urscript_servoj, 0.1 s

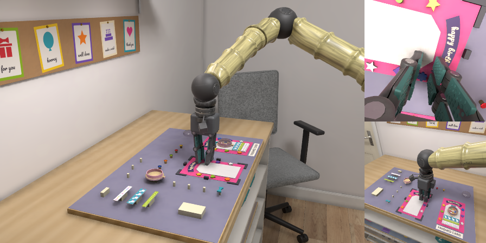R joints 119 25 60 107 111 67 -14, 683 -1 39, 0 0 -100, 100 -9 0, 20. Torso joints 539. Camera 395 978 498, 33 -89 -31, -94 -35 -1
servoj([2.0710, 0.4362, 1.0418, 1.8717, 1.9415, 1.1770, -0.2455])
rq_move(210)
set_torso([0.539])

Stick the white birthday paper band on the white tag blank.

servoj([2.0665, 0.4338, 1.0431, 1.8503, 1.9461, 1.1834, -0.2630])
